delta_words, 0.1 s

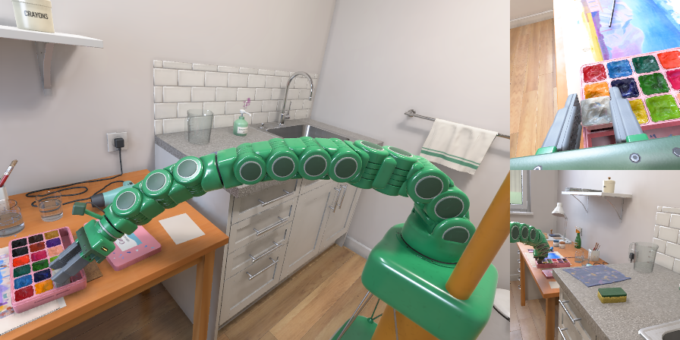R -388 523 478, -63 58 -52, -64 -1 77, 35. Camera 1340, 5 40 92, 99 -13 0

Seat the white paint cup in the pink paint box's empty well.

R down 4 away 1 close 3
